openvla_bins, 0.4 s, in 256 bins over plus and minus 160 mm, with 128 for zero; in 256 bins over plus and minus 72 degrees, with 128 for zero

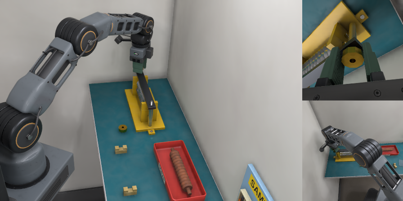R -46 -133 1456, -6 80 60, 31 -55 77, 32. Camera 898, 6 -80 -60

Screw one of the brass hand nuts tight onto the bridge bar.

127 128 128 130 98 106 115
